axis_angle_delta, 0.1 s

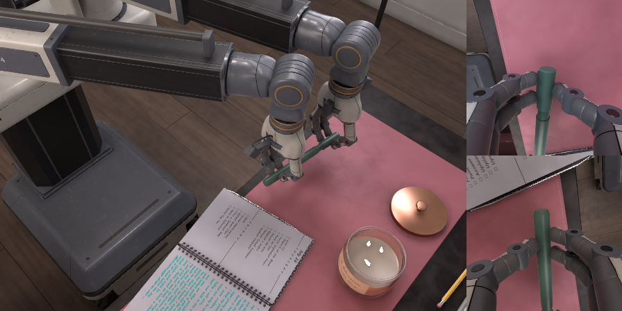R 636 167 68, 0 0 -100, -99 17 0, 8, tips 0 -14 144, 12 11 146, -12 12 146. L 659 305 67, 0 0 -100, 99 -14 0, 13, tips 0 16 145, 12 -14 146, -12 -14 147. Camera 916 -257 796, -41 43 -80, 72 69 0

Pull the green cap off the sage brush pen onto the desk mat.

right gripper: 0.0; thumb: 0.0 2.3 -1.2; index: 0.0 -1.8 -0.8; middle: 0.0 -1.8 -0.9
left position: 0.1 0.5 -0.1; gripper: 0.0; thumb: 0.0 -2.4 -1.2; index: 0.0 2.1 -1.0; middle: 0.0 1.9 -0.8
